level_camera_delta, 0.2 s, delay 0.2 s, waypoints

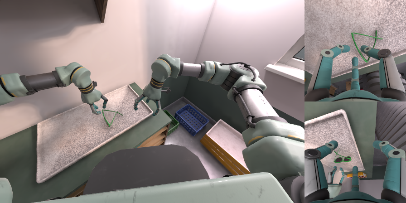R -32 438 338, -32 94 -13, -11 -17 -98, 96, tips 0 -56 147, 48 28 147, -49 28 147. L -312 483 362, 0 100 -1, 79 1 61, 32, tips 0 24 147, 21 -12 147, -20 -12 146. Base. Camera 597, 0 76 65, 100 0 0

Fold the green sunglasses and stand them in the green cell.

R506500497500499500501t500500500i500500500m500500500 L498501501500570500500t500500500i500499500m500500500 B500501500
